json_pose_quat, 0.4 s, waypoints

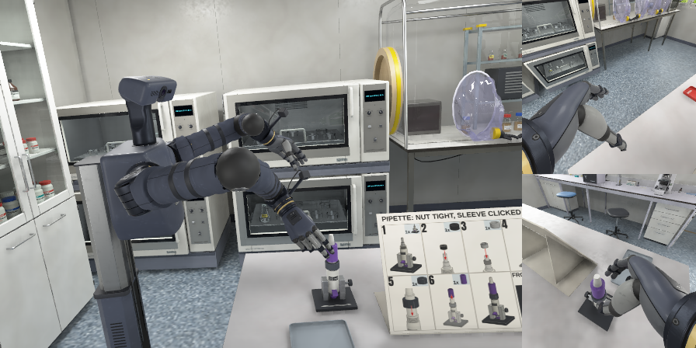R 545 -243 1076, 54 4 -84, 8 -100 0, 56, tips 15 11 124, 24 81 126, 6 83 125, -10 40 66, -21 39 60. L 545 71 1244, 49 -23 -84, -42 -91 0, 96, tips 15 12 123, 21 -106 124, 4 -106 125, -13 -107 122, -28 -104 102. Base. Camera 326 -1211 1554, 6 97 -25, 99 -9 -8
{"right": {"position": [0.545, -0.243, 1.076], "rotation": [0.009, -0.958, -0.039, -0.283], "gripper": 0.056, "thumb": [0.015, 0.011, 0.124], "index": [0.024, 0.081, 0.126], "middle": [0.006, 0.083, 0.125], "ring": [-0.010, 0.040, 0.066], "little": [-0.021, 0.039, 0.060]}, "left": {"position": [0.545, 0.071, 1.244], "rotation": [0.059, 0.937, -0.206, 0.277], "gripper": 0.096, "thumb": [0.015, 0.012, 0.123], "index": [0.021, -0.106, 0.124], "middle": [0.004, -0.106, 0.125], "ring": [-0.013, -0.107, 0.122], "little": [-0.028, -0.104, 0.102]}, "base": [0.000, 0.000, 0.000]}

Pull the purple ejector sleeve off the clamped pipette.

{"right": {"position": [0.564, -0.242, 1.067], "rotation": [0.010, -0.958, -0.039, -0.285], "gripper": 0.043, "thumb": [0.015, 0.018, 0.124], "index": [0.024, 0.077, 0.125], "middle": [0.006, 0.078, 0.125], "ring": [-0.010, 0.040, 0.065], "little": [-0.021, 0.040, 0.059]}, "left": {"position": [0.544, 0.071, 1.244]}}
